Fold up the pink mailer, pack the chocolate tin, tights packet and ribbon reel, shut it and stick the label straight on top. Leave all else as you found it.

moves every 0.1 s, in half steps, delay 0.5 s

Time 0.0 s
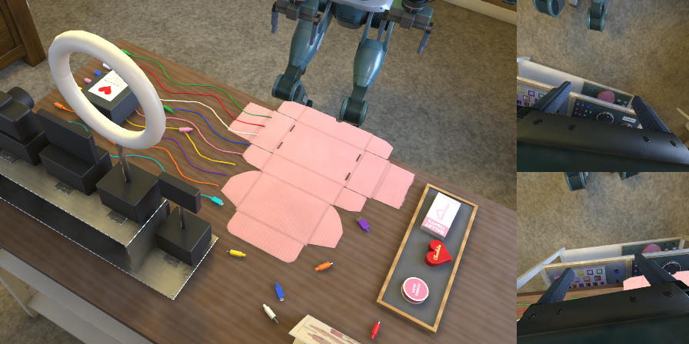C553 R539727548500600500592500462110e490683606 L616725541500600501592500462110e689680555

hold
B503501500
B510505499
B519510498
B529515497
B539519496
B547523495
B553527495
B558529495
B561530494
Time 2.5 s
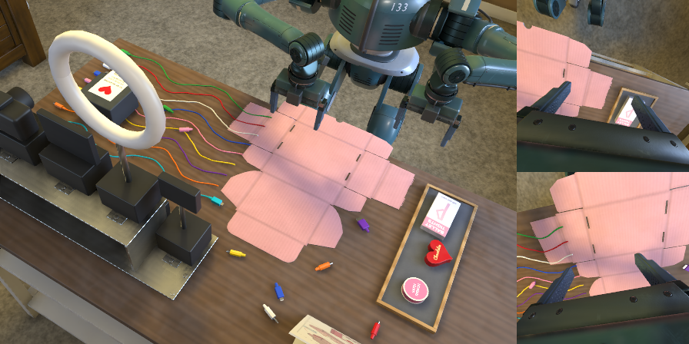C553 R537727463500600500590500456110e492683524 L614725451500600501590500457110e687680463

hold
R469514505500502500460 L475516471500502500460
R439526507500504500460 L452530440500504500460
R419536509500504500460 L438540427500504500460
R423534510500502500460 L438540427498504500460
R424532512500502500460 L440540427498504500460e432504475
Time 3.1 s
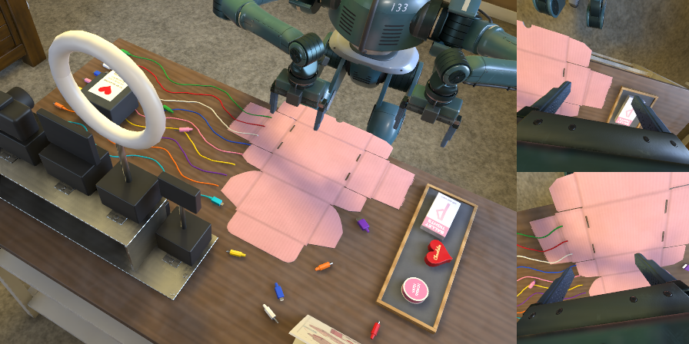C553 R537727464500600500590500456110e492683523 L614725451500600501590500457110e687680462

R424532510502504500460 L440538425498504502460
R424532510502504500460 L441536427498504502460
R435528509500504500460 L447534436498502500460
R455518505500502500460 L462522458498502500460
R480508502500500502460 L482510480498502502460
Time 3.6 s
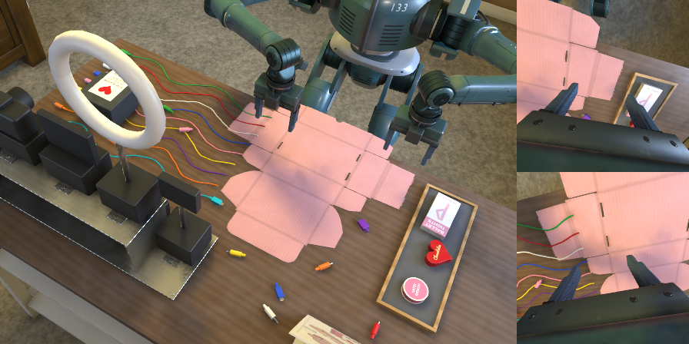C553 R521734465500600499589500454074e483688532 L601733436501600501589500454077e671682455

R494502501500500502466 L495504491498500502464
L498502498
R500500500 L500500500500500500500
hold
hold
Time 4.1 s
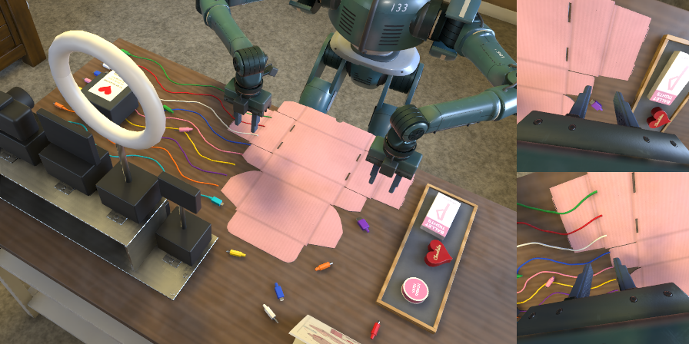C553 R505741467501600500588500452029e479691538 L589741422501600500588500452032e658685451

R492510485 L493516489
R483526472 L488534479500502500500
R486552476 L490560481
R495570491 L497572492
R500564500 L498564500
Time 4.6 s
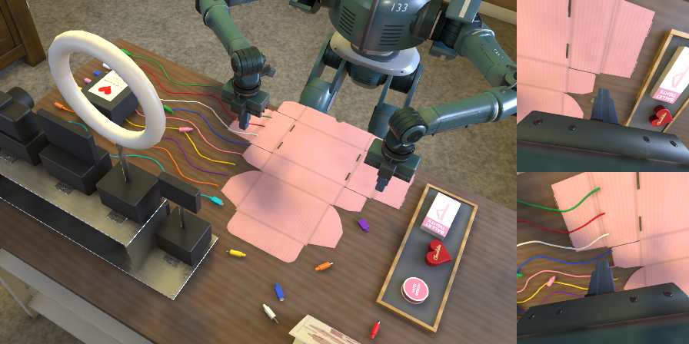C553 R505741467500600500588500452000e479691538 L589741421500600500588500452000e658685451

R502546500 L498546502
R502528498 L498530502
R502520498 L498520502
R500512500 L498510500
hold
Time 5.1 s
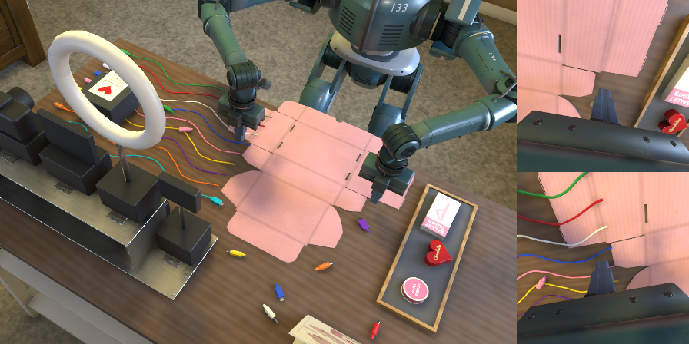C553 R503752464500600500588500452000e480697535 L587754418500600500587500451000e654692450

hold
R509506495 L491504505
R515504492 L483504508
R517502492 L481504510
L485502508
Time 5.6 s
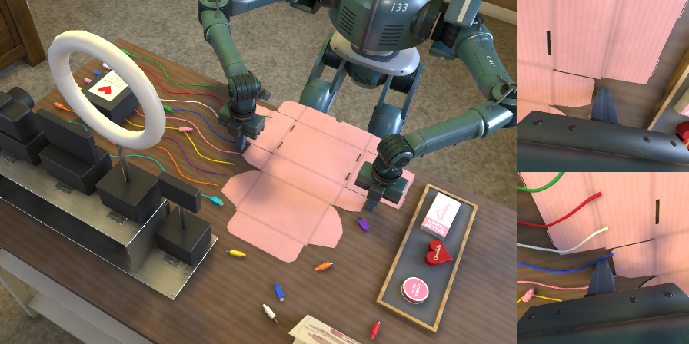C553 R503757463500600500588500452000e480699535 L587759419500600500587500451000e654694450

L489496507
L493488505
L491476505
L489468507
L485462508
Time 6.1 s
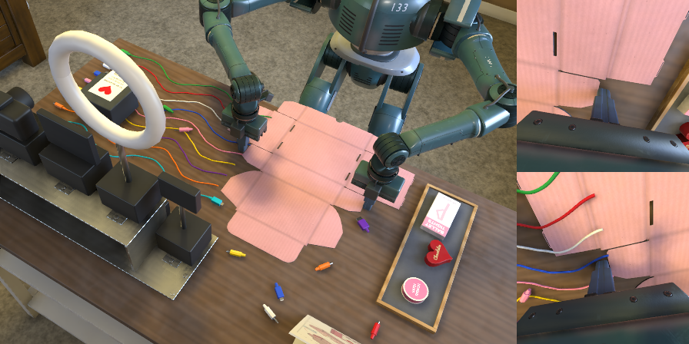C553 R505757462500600500587500452000e481699534 L584759420501600500587499451000e652694450

L479460512
L470462517
L461466524
L448474531502500504500e468482503
L440488536503502506500
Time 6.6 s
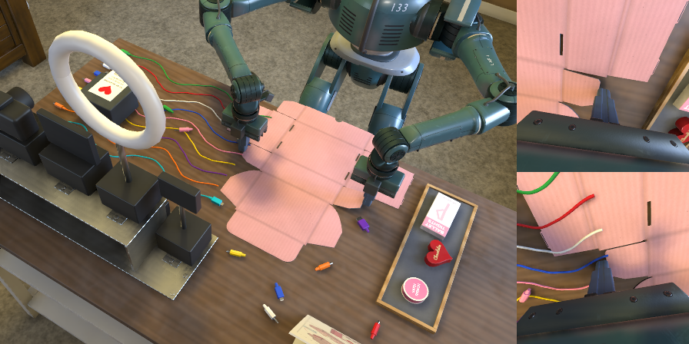C553 R505757462499600500588501452000e481699534 L583753420501600500587499451000e652691450

L440506534507502511500
L447516528508500515500
L453530525510500517500
L459540522510500517500
L472548515507500513500
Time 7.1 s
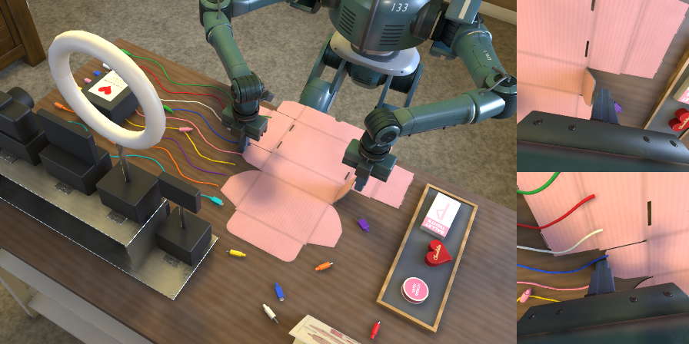C553 R505757462499600500588500452000e481699534 L573745426499600500587501451000e645687451

L483548510503500506500
R506502497 L491534505502500502500
R509502495 L498518500
R509496495
R509488495
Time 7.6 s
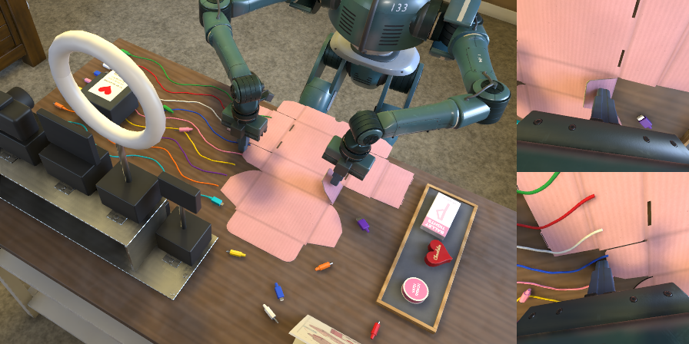C553 R505757462500600500587500452000e481699534 L563752432487599507586515452000e642692450

R509476495
R511468493
R515464492
R521460488
R532460483e514474483
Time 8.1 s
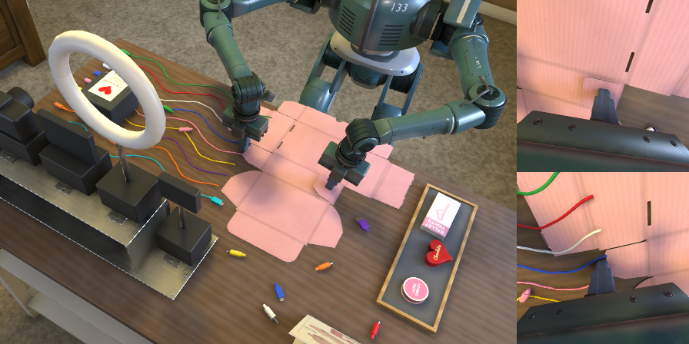C553 R505756462499600500587501451000e482698533 L561757433485599508586517452000e641696450

R541464478498500498500
R551476471498500496500
R560490466497500494500
R558506466495500489500
R554516470492500485500
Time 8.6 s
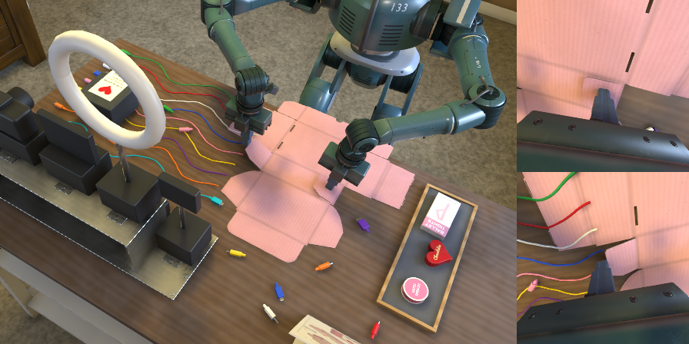C553 R508748461499600500587501451000e483695532 L561757433485599508586517452000e641696450

R547530473490500483500
R539540476490500483500
R528548485493500487500
R517550490497500494500
R509536495498500498500
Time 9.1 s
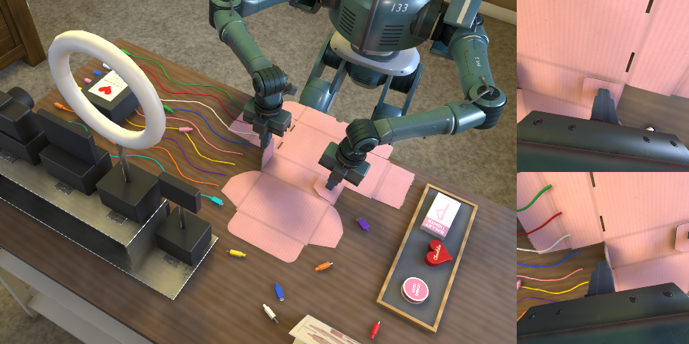C553 R521744454504600498587495451000e489693525 L561757433485599508586517452000e641696450

R500518496
R497506494 L496506496
R495506487 L493506487
R494508481 L494506481
R494508481 L494506481
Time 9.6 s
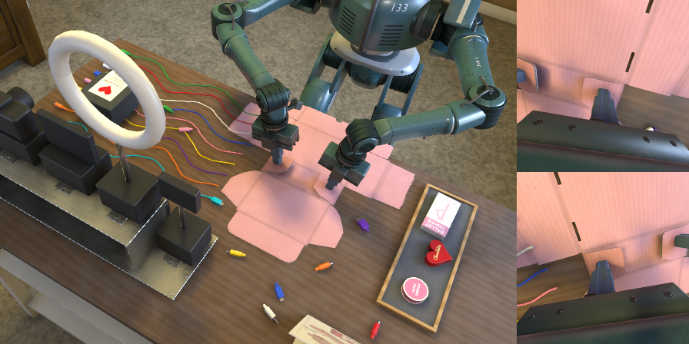C553 R529755449515599492586483452000e490701523 L561757433485599508586517452000e641696450

hold
hold
hold
R477462510504500504500 L522462484496500496500
R453420523507500511500 L545420471493500489500
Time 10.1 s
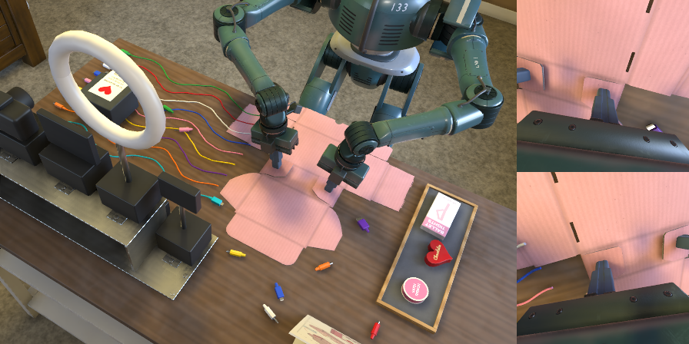C553 R528755447515599492586483452000e492701521 L560757430485599509586517452000e639696450

R429400539506500515500 L571400461491500487500
R426418554508500517500 L584418467492500485500
R453456577507500513500 L594458502493500487500e574462504
R493488604505500509500 L593490548495500491500e594482506
R521510619504500504500 L590512582499500494500e601496511
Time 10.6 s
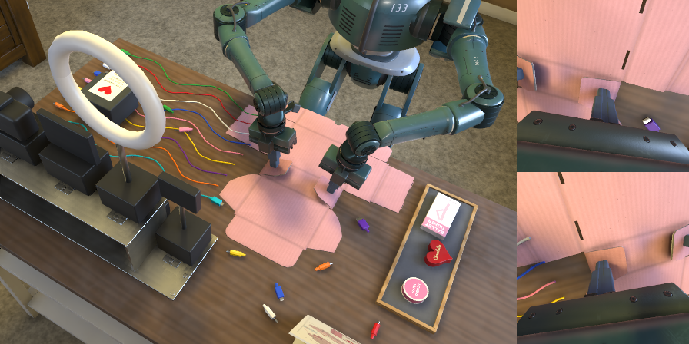C553 R525751447513599493586485452000e492700521 L563753428487599507587515452000e639695450

R533516620 L585518592
R539520619504500500500 L582522597500500498500
R539520619e471504563 L582522597500500498500
R540520617502500502500e475504560 L578522595500500496500
R535518606502500502500e482502550 L571520586
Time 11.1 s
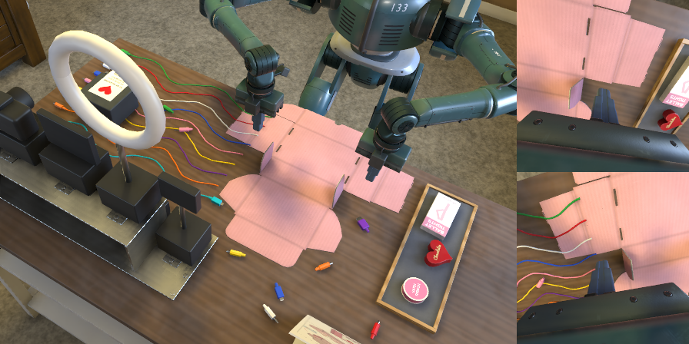C553 R514738467502600498587497451000e482690533 L585739429497600501587503451000e656684451

R524512571 L548512558
R513506532 L521506526
R503502506 L503502506
hold
L500502500
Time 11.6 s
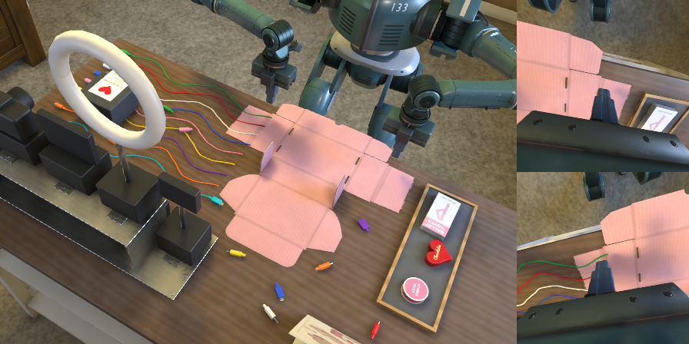C553 R525743500500600499587500452000e472692554 L608744455500600499587500451000e683687459

hold
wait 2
R500500504 L498500502500498500500
R499506508 L498506504
R499534508 L498534504500498500500
R500564504 L498562500
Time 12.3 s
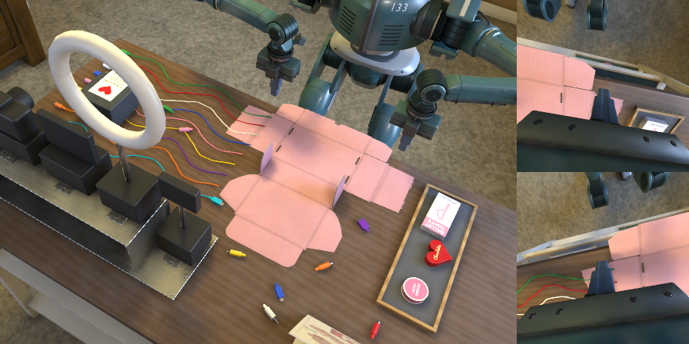C553 R526743504500600500587500451000e471692556 L611745459500600500587500451000e686688460

R500564500 L498562500
R500546500 L498546500
R502530498 L500530502
R502522498 L498520502
R502510498 L498510500
hold
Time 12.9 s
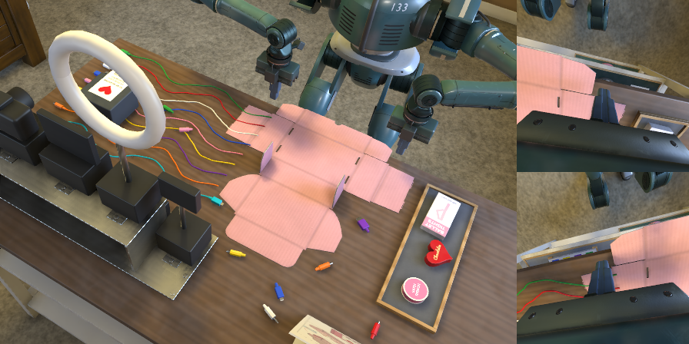C553 R526750505500600500587500451000e471695557 L610752459500600500588500452000e685690459

hold
R509504495 L491508505e490492497
R515502492e506498481 L483504508e483492492
R515502492 L479504512
L483502508
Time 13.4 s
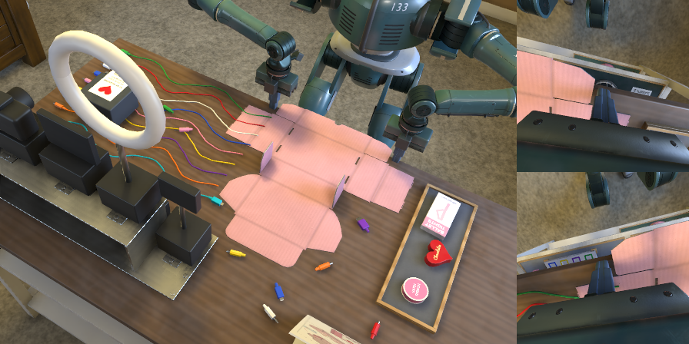C553 R526757505500600500587500451000e471698556 L610758459500600500588500452000e684693459

R502502500 L489496505
L494488503
L491476505
L489468507
L485464508
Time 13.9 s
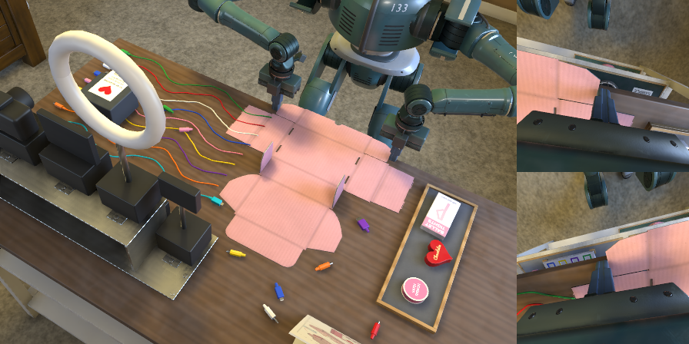C553 R528757504500600500587500451000e472698554 L608758460500600500588500452000e682692458

L481462510
L472462515
L462464520
L451474529
L442490532503500506500
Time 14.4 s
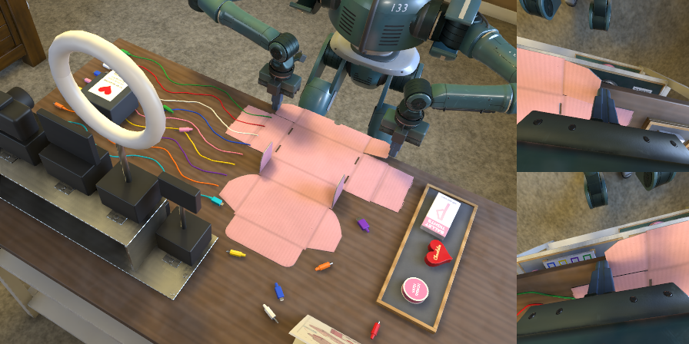C553 R528757504500600500587500451000e472698554 L607754461501600500588499453000e681690457

L440506532507500511500
L444514530508500515500e473506489
L451528527508500519500
L459540522508500517500
L472548515507502513500
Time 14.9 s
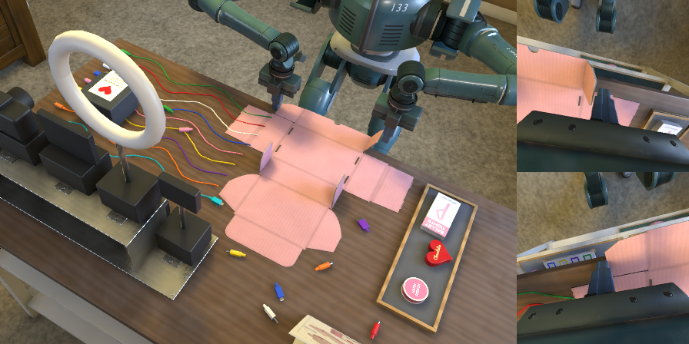C553 R528757504500600500587500451000e472698554 L597745466499600500588501452000e671686454

L483548508505502509500
R504502496 L494534503
R509502495 L498516500
R509496495
R509486495
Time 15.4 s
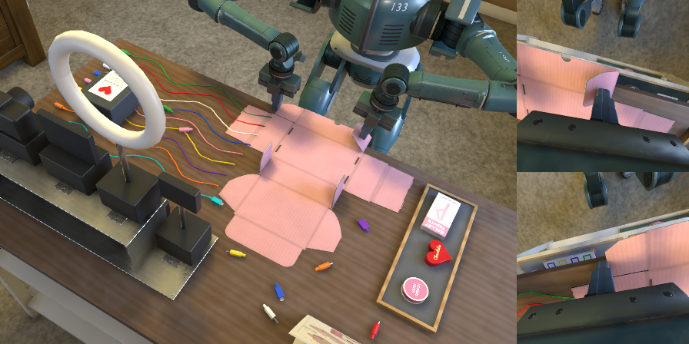C553 R528757504500600500587500451000e472698553 L585753473486599507587515453000e665691452

R509476495
R511470493
R515464492
R521460488
R530460483
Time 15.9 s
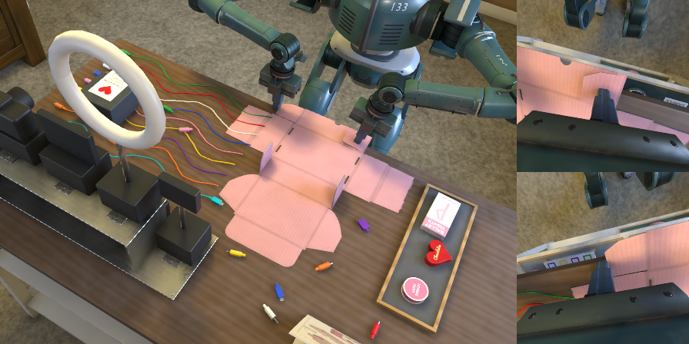C553 R529756504499600501587501451000e472697552 L584756473485599508586517453000e665693452

R539466478
R549476471498500496500
R558490466497500494500
R558504466493500489500
R554514470490500485500
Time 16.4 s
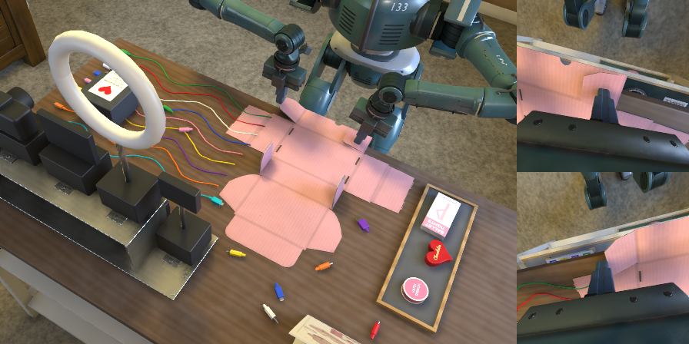C553 R532747502499600501587501451000e474693549 L584756473485599508586517453000e665693452

R547530473490500483500
R541540478490500483500e505528490
R528548485493500487500e500526498
R517548490497500492500
R507532495
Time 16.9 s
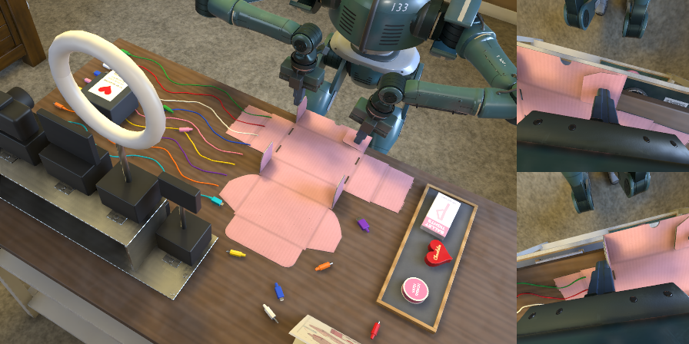C553 R545745494506600497587494452000e479694538 L584756473485598508586517453000e665693452

hold
hold
R494452501500500502540 L504460498500500500540
R490406501502504502540 L508418497500496498540e507454507
R489402493504522500540 L511406495498482496540
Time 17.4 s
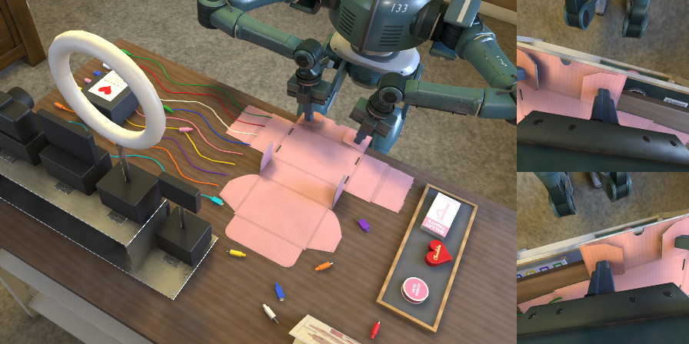C553 R552755491515599492586483452000e480700536 L584756473485598508586517453000e665693452

R488434479508544497540 L511430495501466494540
R488464464511566493540 L511462495503446494540
R491478457511578491540 L508482497505430494540
R489488455511582491540 L508492499507422493540e500480504
R489490453513582491532 L508494497507422493500
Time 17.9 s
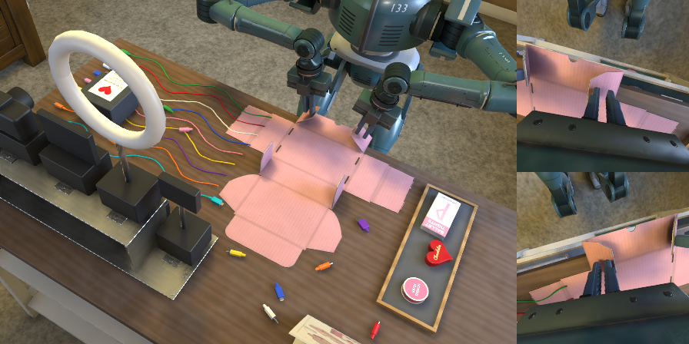C553 R550743491514599492585484450012e480695537 L585746473485599508588517455018e666689452

R489488453513584491500 L508494497505422492500
R489488453511584491500e511484487 L510496499505422492500
R489488453511582491500 L510494499505420492500
R489492455511580491500 L510494499507420493500
R492516465509564493500 L510494497507422495500
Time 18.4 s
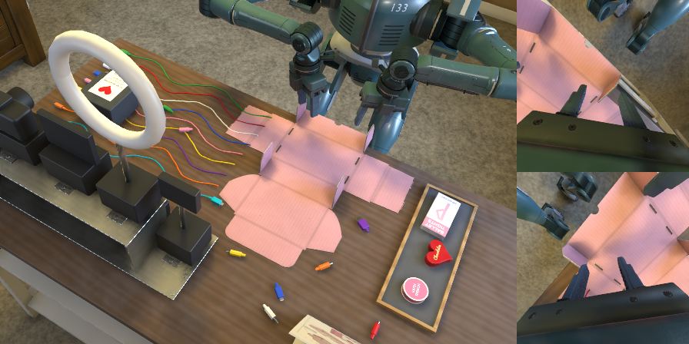C553 R547735480516598493531488406062e482690533 L588738472489599504598511515067e668681454

R493540475505544494500 L508496497505430494500e502486504
R495538487502524498500 L506498499502454496500e502486504
R499520494500512498500 L502498500500480498500
R500506498500504500500 L502500500500494498500
L500500500
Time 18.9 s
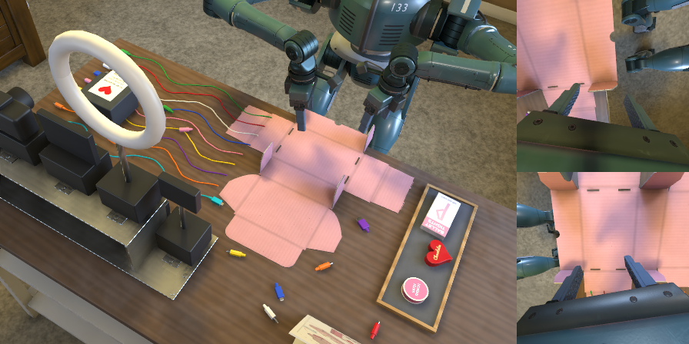C553 R545733469518598491466498406076e485687530 L590736471493600502570503571080e667678454

hold
hold
R502500498 L496500502
R504506498 L494506503
R504534500 L494534501
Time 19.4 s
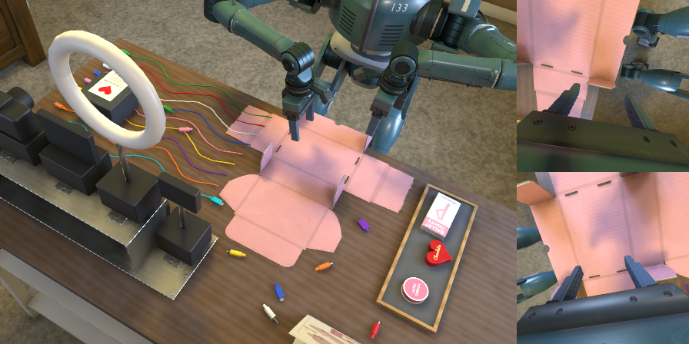C553 R544739466518598490451500413076e485690529 L591736471496600502548500588080e667676455

R502566500 L498564500
R500578500 L500580500
R500570500 L500574500
R502552502 L500546500
R500538500 L500518500
R500526500
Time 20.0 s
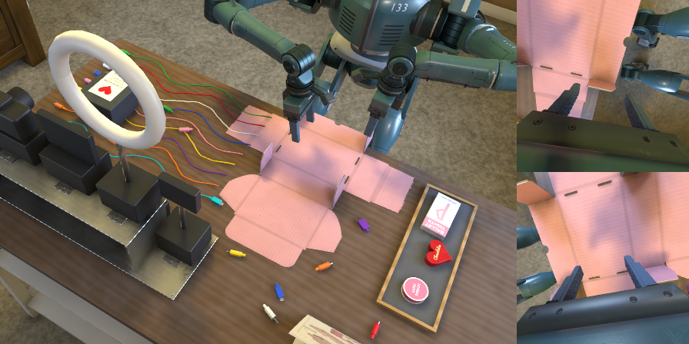C553 R545744466518598490452500413076e485693529 L590740471496600502548500588080e666679454

R500530500
R500532500
hold
hold
hold
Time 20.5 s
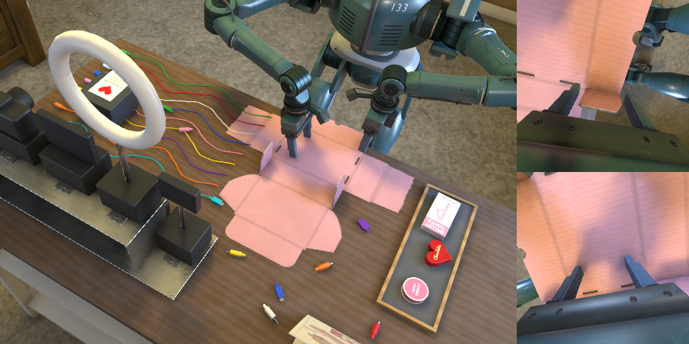C553 R545756466518598490452500413076e485698529 L590753472496600502548500588080e665684453

hold
L498500496
hold
L498502496
L498502496
hold
L496500496
L492502485
R500534500502498498500 L486502476
L488492477
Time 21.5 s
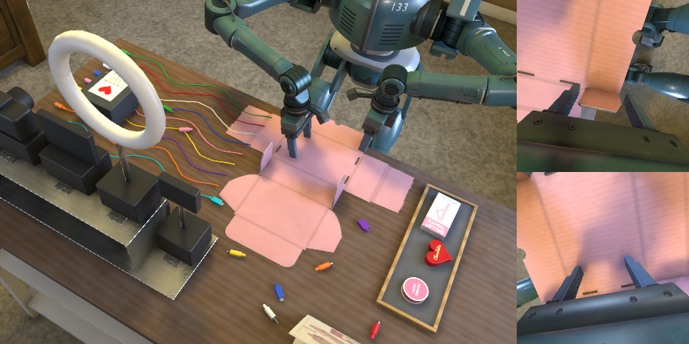C553 R545756466518598490452500413076e485698529 L590753471496600502548500588080e665684453

L488478479e498484502
L487468474e498478504
L481462468
L476462459
L471464449
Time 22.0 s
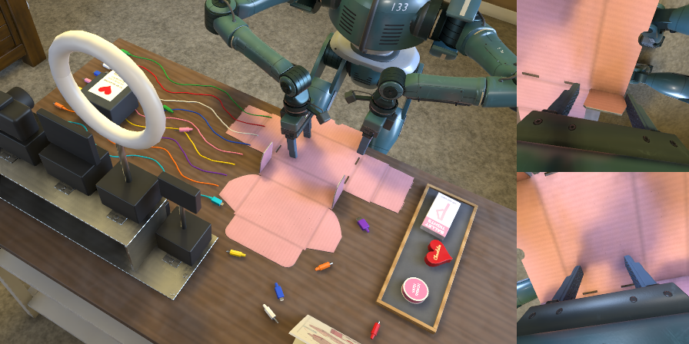C553 R545756466519598490451500413076e485699529 L589752469496600503548499588081e664684452

L466474440
L465486434
L463502432
L465512434
L472516447
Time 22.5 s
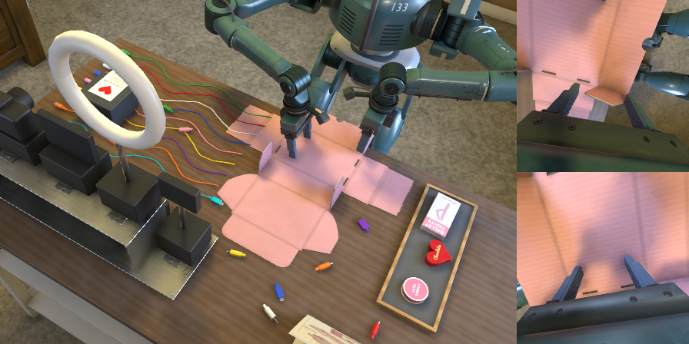C553 R545756466519598489450500413076e485699529 L586744463497600504548498588082e662681453

L482514462
L490512477
L493514487
hold
hold
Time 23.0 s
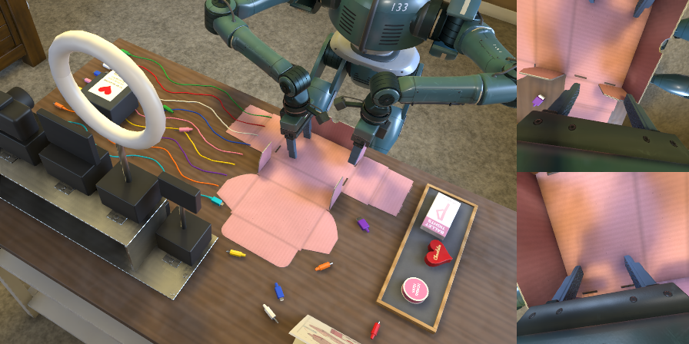C553 R545756466519598489450500413076e485699529 L577741448497600504548498588081e654681452

R503510508502496502460
R507488513502496502460e498484502 L498510496
R513470526500496500460e495474508
R520452534498498500464e491470513 Le506498501
R518436534
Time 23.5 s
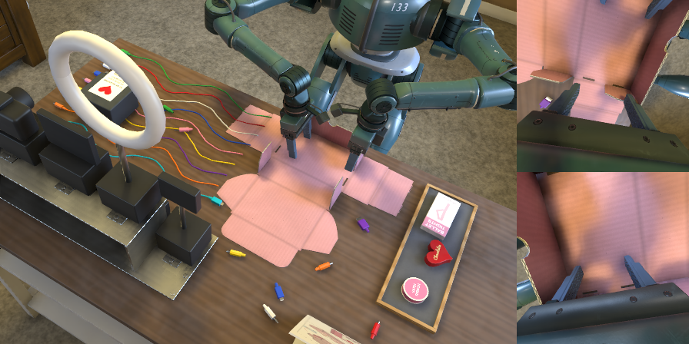C553 R545756466519598489450500413076e485699529 L576742446496600504548499588081e653682452

R514418524
R514422524
R517440528
R520478536
R522514539
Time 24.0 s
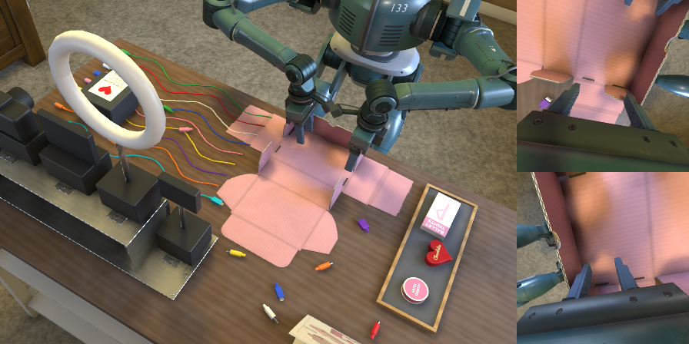C553 R548749472518598490452500412038e484695530 L576742445497600504548498588081e653682452

R513550526
R505566509
R500552502
hold
hold
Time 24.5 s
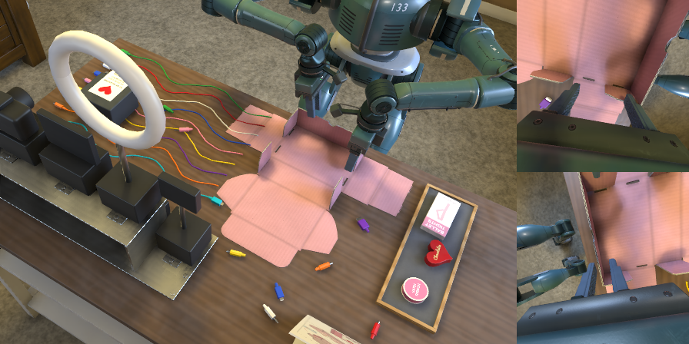C553 R553736481518598489452499412024e483687532 L576742445497600504548498588081e653681452

hold
R500502498500500500476
hold
hold
hold
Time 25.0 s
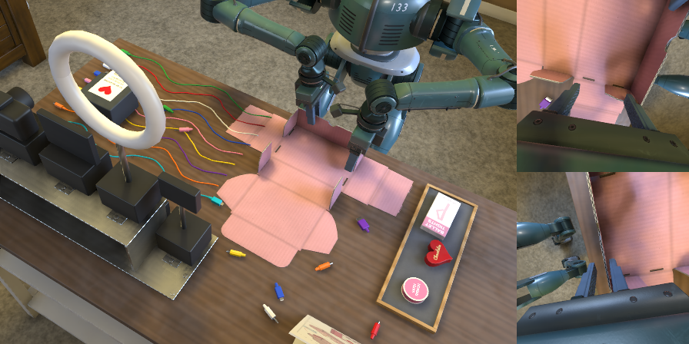C553 R553745482518598490452500412024e483692532 L576742445497600504548498588081e653681452

R500500500
hold
L497494494
R500500502500496500500 L492466485
L480454464496500504500
L464470438
